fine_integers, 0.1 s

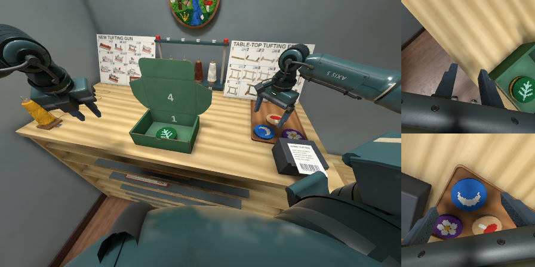R 384 -440 104, 1 -2 -100, 99 12 0, 103. L 558 160 170, 35 0 -94, 1 -100 0, 35. Base. Camera 104 -32 431, 65 -28 -71, -39 -92 0
38385,-43950,10352,20694,23416,-159,10321,55756,15965,16955,-30923,-217,-5504,3528,0,0,0

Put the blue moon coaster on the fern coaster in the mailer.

38119,-45563,8422,21420,23064,26,10321,55773,15976,16935,-30919,-219,-5498,3528,4,19,0
